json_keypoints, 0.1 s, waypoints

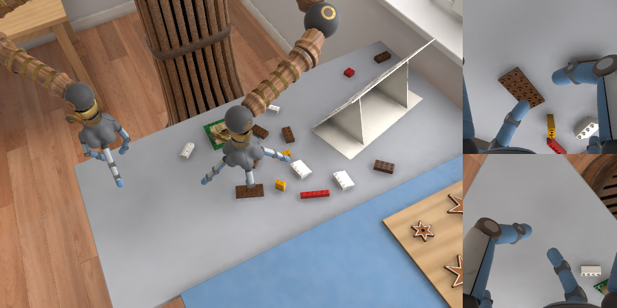R 388 -480 123, 0 0 -100, 5 100 0, 41, tips 0 -30 179, 146 0 157, 0 30 179, -146 0 157. L 634 -93 51, -1 1 -100, -98 18 1, 55, tips 0 37 168, 144 0 160, 0 -37 168, -146 0 157. Base. Camera 1342 -357 1197, -56 18 -81, 42 90 -9
{"right": {"points": [388.5, -479.9, 243.1, 387.0, -510.4, 123.1, 389.9, -449.3, 123.2], "thumb": [0.0, -30.5, 178.6], "index": [146.3, 0.0, 157.1], "middle": [0.1, 30.3, 178.9], "ring": [-146.2, 0.0, 157.2]}, "left": {"points": [635.3, -94.4, 170.5, 597.8, -86.5, 50.8, 671.2, -100.3, 50.2], "thumb": [0.0, 37.2, 167.8], "index": [143.9, -0.2, 159.5], "middle": [0.0, -37.1, 167.8], "ring": [-146.2, 0.0, 157.2]}, "base": [0.0, 0.0, 0.000]}

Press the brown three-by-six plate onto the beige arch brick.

{"right": {"points": [388.4, -479.9, 242.8, 387.2, -510.3, 122.8, 390.2, -449.6, 122.8], "thumb": [0.0, -29.9, 178.7], "index": [146.8, 0.0, 156.5], "middle": [0.1, 30.7, 179.0], "ring": [-146.8, 0.0, 156.5]}, "left": {"points": [669.4, -97.0, 163.4, 633.8, -91.0, 43.0, 707.7, -102.6, 43.8], "thumb": [0.0, 37.0, 167.4], "index": [146.7, -0.2, 156.8], "middle": [0.0, -37.5, 167.9], "ring": [-146.1, 0.0, 157.3]}, "base": [0.5, -0.2, 0.000]}
